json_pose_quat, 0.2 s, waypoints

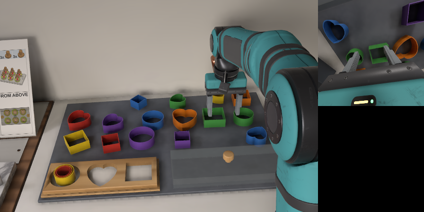R 717 -65 70, 0 1 -100, 14 99 1, 71. Camera -168 233 734, 82 -10 -57, -16 -99 -6
{"arm": {"position": [0.717, -0.065, 0.070], "rotation": [0.001, -0.068, -0.998, -0.007], "gripper": 0.071}}

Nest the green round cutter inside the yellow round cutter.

{"arm": {"position": [0.734, -0.131, 0.061], "rotation": [0.002, -0.053, -0.999, -0.003]}}
